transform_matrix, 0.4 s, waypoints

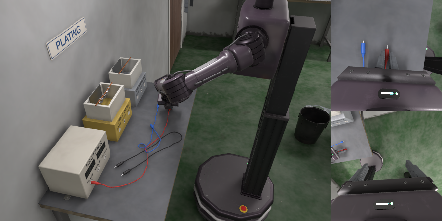R 462 -392 446, 0 0 -100, 0 -100 0, 110. L 444 40 19, 8 -49 -87, -98 -17 0, 11. Base. Camera 80 1158 925, 26 -74 -62, -95 -32 -1
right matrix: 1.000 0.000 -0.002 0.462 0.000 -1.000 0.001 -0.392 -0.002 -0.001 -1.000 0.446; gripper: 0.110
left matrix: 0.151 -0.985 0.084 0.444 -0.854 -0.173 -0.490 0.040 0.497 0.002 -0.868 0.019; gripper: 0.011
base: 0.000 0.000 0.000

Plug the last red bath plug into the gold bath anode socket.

right matrix: 1.000 0.000 0.000 0.461 0.000 -1.000 0.000 -0.392 0.000 0.000 -1.000 0.446
left matrix: 0.241 -0.960 0.141 0.453 -0.831 -0.280 -0.480 0.038 0.501 -0.001 -0.866 0.067; gripper: 0.000
